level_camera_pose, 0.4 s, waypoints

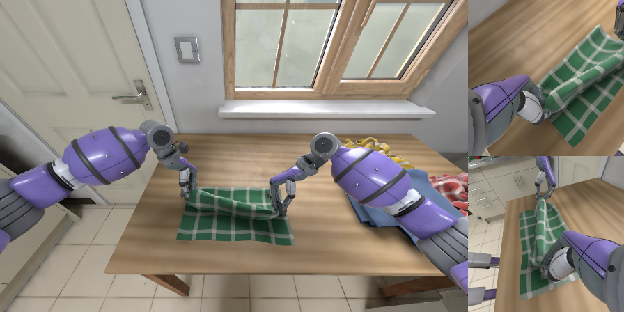R 142 444 242, -6 77 -63, -83 32 47, 0, tips 15 42 122, 18 58 126, 3 55 125, -13 50 122. L -151 446 288, 2 78 -63, -32 -59 -74, 0, tips 15 -44 122, 18 -58 125, 4 -54 125, -13 -51 121. Base. Head 0 43. Camera 1311, 0 68 73, 100 0 0
R536611310494577437417532547000t500500500i500500500m500500500r500500500 L462611322502578437468441426000t500500500i500500500m500500500r500500500 B500500500 E500500

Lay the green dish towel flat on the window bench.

R536615307t503523489i501481492m501493497 L462615318t503479490i501518493m501506497
